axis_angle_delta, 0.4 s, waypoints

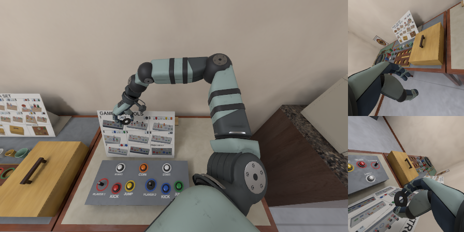R 515 -110 1089, 0 0 -100, 43 90 0, 36, tips 12 13 104, 20 63 105, 5 62 105, -8 35 49. L 340 464 1113, 0 0 -100, -98 -17 0, 34, tips 13 -16 105, 20 -62 105, 5 -62 106, -8 -34 55. Base. Head -42 49. Camera 111 -51 1519, 48 -44 -76, -67 -74 0

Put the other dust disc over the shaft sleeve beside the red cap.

right position: -4.0 12.5 -6.4; rotation: -0.01 -0.01 1.00 11.5; gripper: 2.1; thumb: 0.0 0.6 -0.1; index: -0.1 -0.3 0.0; middle: 0.0 -0.3 -0.1; ring: 0.0 0.0 0.1
left position: 0.0 0.0 0.0; rotation: 0.86 -0.50 0.00 0.1; gripper: 3.4; thumb: 0.0 0.0 0.0; index: 0.1 0.1 0.0; middle: 0.0 0.0 0.0; ring: 0.0 0.0 0.0
base: 0.0 0.0 0.0
